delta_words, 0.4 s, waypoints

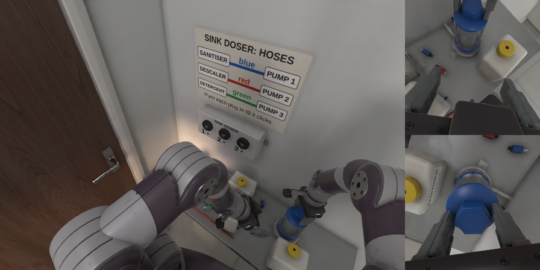R 371 744 327, 0 100 1, -2 -1 100, 58. L 202 702 289, 65 76 7, 11 0 -99, 92. Base. Camera 938, 0 70 71, 100 0 0

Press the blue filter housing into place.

R left 1 ccw 49 tipright 1 L right 0 B500500500
